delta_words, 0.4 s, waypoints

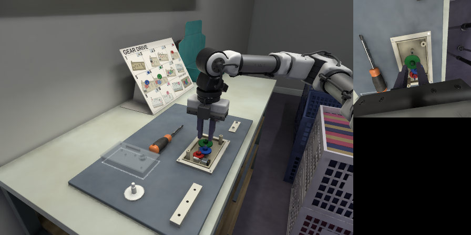R 87 350 545, -1 100 0, 91 1 -42, 22. Camera 418, 0 47 88, 100 0 0

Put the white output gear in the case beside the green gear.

R left 115 up 21 near 107 cw 2
